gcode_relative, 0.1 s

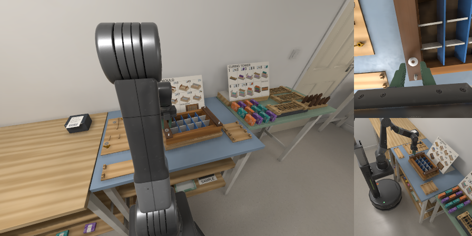R 468 -110 989, 0 0 -100, 0 -100 0, 30. Base. Camera -86 -23 1490, 76 -20 -62, -26 -97 0

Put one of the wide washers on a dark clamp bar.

G91 G1 X-0.1 Y0.0 Z5.2
